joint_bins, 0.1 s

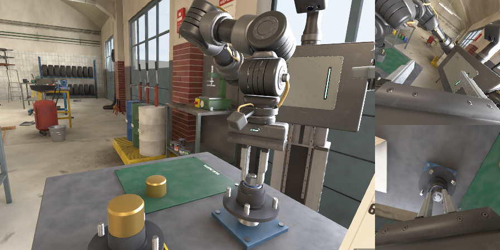R joints 109 -2 -111 84 -70 21 -9, 529 -6 111, 0 0 -100, 10 -99 0, 23. L joints 46 45 -6 129 -59 47 -68, 349 160 357, -29 -95 -7, -89 24 38, 110. Torso joints 716. Base. Camera 963 131 314, -79 -57 -21, -59 81 3

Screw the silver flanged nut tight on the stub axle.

128 128 128 128 129 128 174 31 128 128 128 128 128 128 128 255 128 128 128 128
